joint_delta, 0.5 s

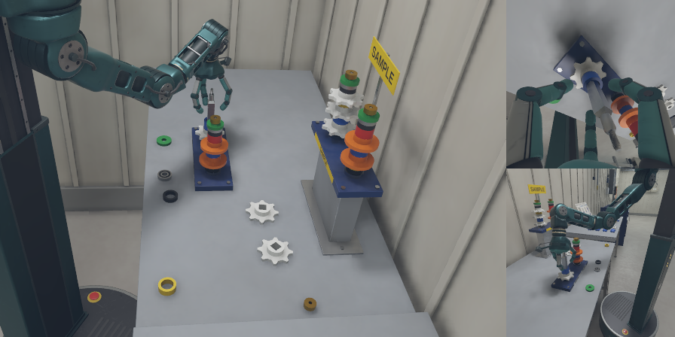R joints -77 47 63 22 -94 129, 185 532 139, 16 -17 -97, 66 -71 23, 64, tips 0 -39 152, 35 20 153, -35 20 152. Torso joints 691. Base. Camera 728 -744 995, -22 75 -62, 93 35 9

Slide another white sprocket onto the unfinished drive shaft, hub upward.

R560485671634430552503t500498500i501501500m499501500
